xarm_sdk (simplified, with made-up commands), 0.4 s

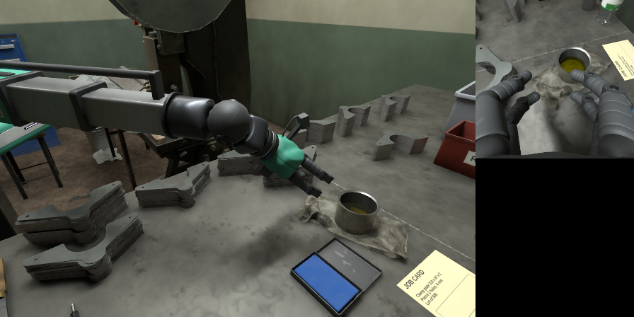R 994 -43 887, 69 36 -63, 46 -89 0, 54, tips 19 -40 147, 18 30 147, -18 32 147, -18 -32 147. Camera 899 -538 1220, -12 85 -52, 99 14 -1
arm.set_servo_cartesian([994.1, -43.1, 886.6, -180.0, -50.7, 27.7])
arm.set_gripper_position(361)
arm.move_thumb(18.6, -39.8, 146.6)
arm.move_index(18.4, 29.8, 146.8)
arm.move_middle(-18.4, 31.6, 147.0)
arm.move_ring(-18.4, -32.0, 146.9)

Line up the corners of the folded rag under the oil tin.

arm.set_servo_cartesian([997.6, -47.0, 880.6, -179.8, -49.1, 39.4])
arm.set_gripper_position(186)
arm.move_thumb(18.6, -23.8, 146.7)
arm.move_index(18.4, 19.1, 145.7)
arm.move_middle(-18.4, 18.9, 146.0)
arm.move_ring(-18.4, -19.4, 145.9)
